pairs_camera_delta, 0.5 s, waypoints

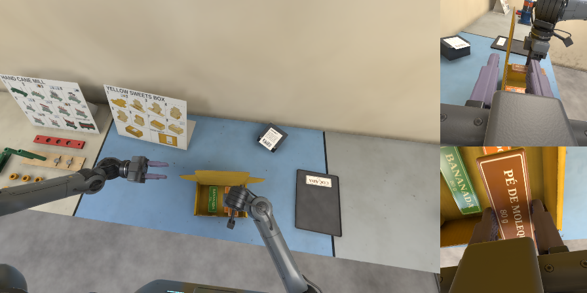R 59 249 786, 1 36 93, 100 3 -2, 44. L -213 92 666, 100 4 -2, -4 93 -36, 36. Base. Camera 944, 0 -36 -93

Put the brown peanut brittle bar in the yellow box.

R: position x=-96 y=-15 z=+13 rotation rx=+0.0 ry=-0.3 rz=+0.5 grip=-10 | L: position x=+0 y=+0 z=+0
